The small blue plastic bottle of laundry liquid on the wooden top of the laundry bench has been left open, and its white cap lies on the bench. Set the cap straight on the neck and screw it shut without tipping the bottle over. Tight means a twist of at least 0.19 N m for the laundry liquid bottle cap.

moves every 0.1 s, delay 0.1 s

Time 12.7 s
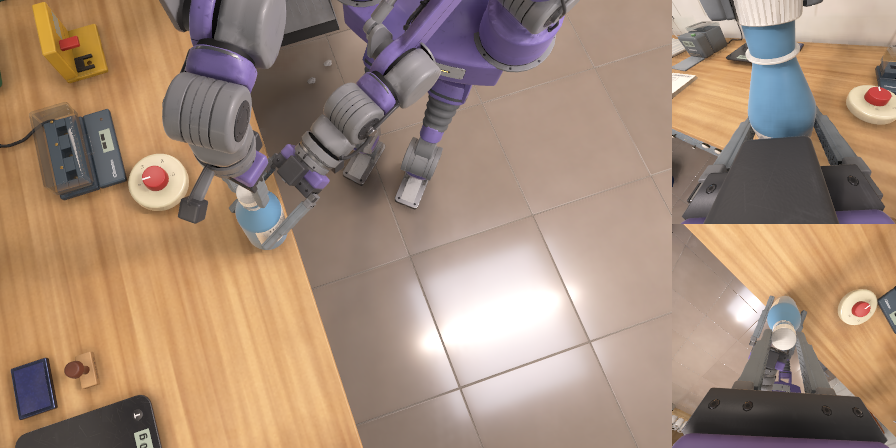C575 R466691311501600500414501550035e492649408 L461721307432542440433500575071e568637396

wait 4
R501499500
R501500500
R500502500
R500503500
R500504500
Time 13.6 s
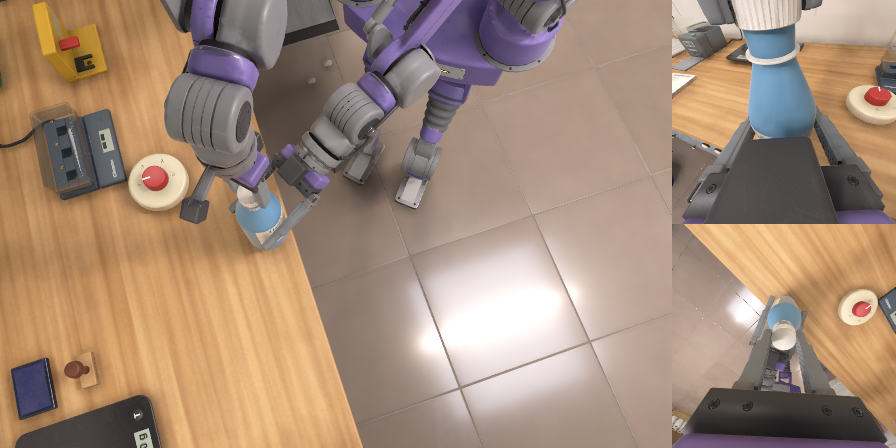C575 R466692311501600500414501550035e492649408 L461721307432542440433500575071e568637396

R500504500
hold
hold
hold
R500501500500501500500
R500502500500503500500
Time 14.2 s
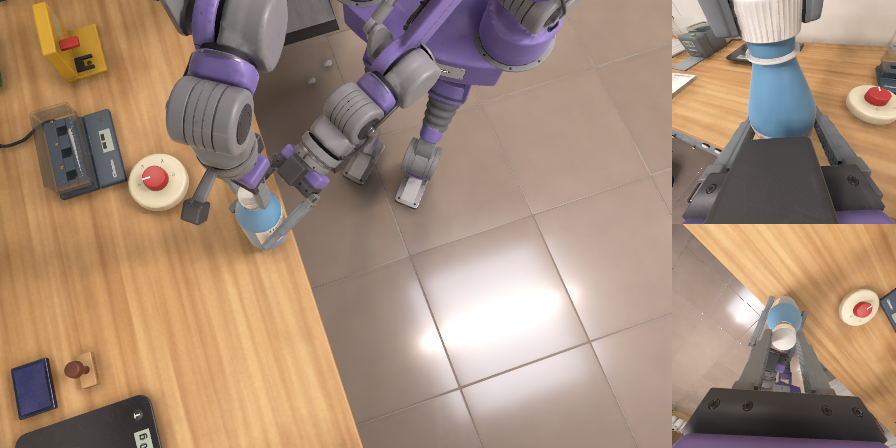C575 R466693311501600500414501550035e493649409 L461721307432542440433500575071e568637396

R500501500500514500500
R500500500500531500500
R500500500500541500500
R500501500500544500500
R500501500500545500500
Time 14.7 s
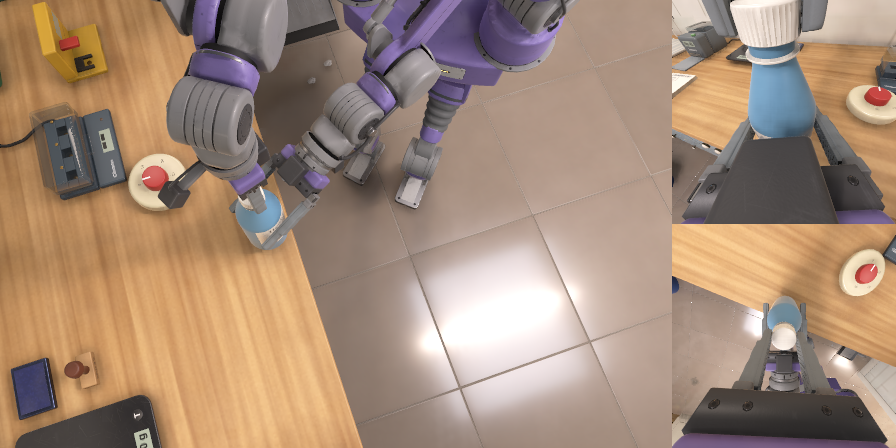C575 R466693311501600499448501585035e493649409 L461721307432542440433500575071e568637396

R500500499500546500500
R500500499500546500500
R500500500500546500500
R500500500500546500500
R500501500500545500500
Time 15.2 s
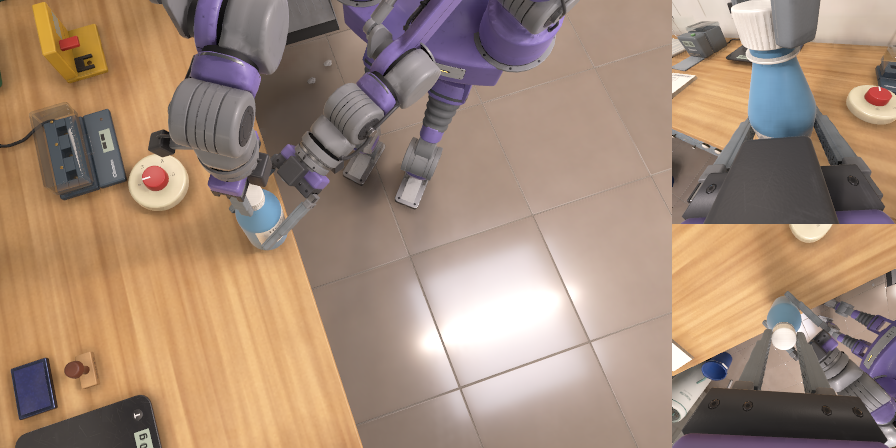C575 R466694311500600500532500595035e493649409 L461721307432542440433500575071e568637396

R500501500500545500500
R500501500500546500500
R500501500500546499500
R500501500500546499500
R501501500500546500500
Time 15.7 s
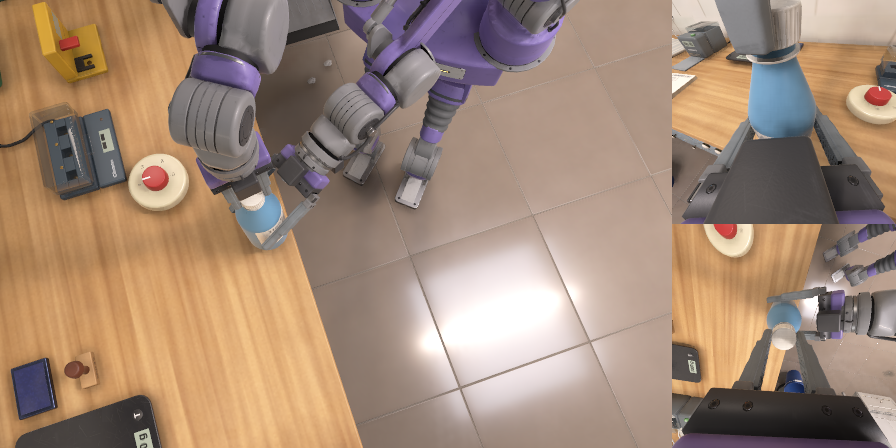C575 R466694311500600500593500536035e493649409 L461721307432542440433500575071e568637396

R501501499500545500500
R500501499500545499500
R500500500500546499500
R500501500500546499500
R501500500500545499500
